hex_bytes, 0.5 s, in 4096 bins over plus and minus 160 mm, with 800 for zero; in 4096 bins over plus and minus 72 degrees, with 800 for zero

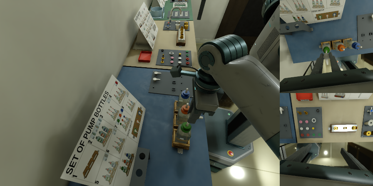R 412 386 1045, 0 100 0, 36 0 93, 128. L 160 430 238, 0 100 0, 21 0 98, 25. Base. Camera 662, -5 77 64, 100 7 0

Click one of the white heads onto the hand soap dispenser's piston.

80080080080080080000080B8139D1800803814E11800800800
